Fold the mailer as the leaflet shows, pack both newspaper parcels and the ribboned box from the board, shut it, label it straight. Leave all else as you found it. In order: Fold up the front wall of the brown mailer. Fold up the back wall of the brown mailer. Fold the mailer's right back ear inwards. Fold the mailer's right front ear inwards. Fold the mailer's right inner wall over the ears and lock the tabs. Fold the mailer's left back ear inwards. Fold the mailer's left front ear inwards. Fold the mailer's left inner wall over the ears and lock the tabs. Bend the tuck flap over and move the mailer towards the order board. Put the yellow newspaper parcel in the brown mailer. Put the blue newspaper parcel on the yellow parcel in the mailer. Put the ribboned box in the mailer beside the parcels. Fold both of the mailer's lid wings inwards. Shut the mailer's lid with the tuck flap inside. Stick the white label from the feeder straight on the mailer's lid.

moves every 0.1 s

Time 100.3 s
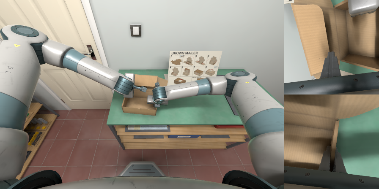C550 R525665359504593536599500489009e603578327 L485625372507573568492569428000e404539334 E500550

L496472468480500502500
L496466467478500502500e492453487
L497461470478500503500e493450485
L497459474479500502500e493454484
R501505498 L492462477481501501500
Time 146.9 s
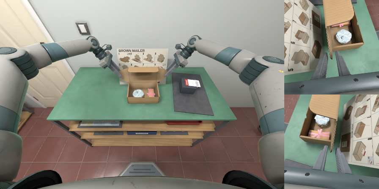C550 R543626403449586499498500600026e612560325 L460626402552586501502500400026e386552326 E500550

R499500499500500500492 L501500499500500500492
L500499499
R500498498500500500492 L500499499500500500492
L500499499500500500492
R500498498501500500495 L500499499500500500495
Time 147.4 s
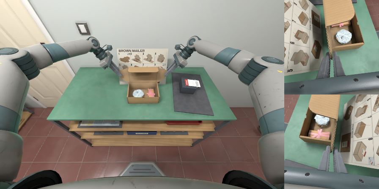C550 R543626403449586499498500600011e612561325 L460626402552586501502500400010e386553326 E500550

L500499498500500500496
R500499499500500500497 L500499498500500500497
hold
hold
L500499499500500500497
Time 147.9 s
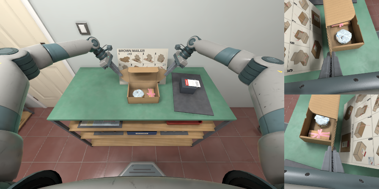C550 R543626403449586499498500600002e612561325 L460626402552586501502500400003e386553326 E500550

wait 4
R500498498
hold
hold
hold
R499499493501511500500 L501499493500489500500
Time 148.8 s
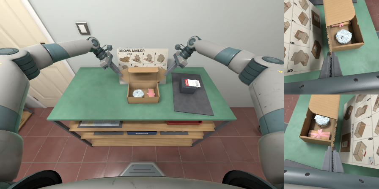C550 R543626403449586499498500600002e612561325 L460626402552586501502500400002e386553326 E500550

R498499488501522500500 L502499488500478500500
R497499483501531500500e536492477 L504499483500469500500e474481483
R495499481500534500500e533487478 L506499481500466500500e477475484
R494499481500534500500 L507499482500466500500e487468489
R492499482500534500500 L508499483499466500500e496465494
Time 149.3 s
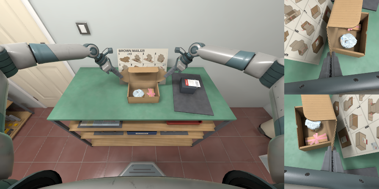C550 R542626398452586521538499592002e625557317 L461626397547585523542501409003e376545320 E500550

R491499483500533500500 L510499484499468500500
R490499484499531500500 L510499484499469500500e510471503
R489499486499531500500 L512500485499469500500e510486505
R488499487499531500500 L513500485499469500500e509503507
R486499488500533500500 L514500487499467500500e513513511
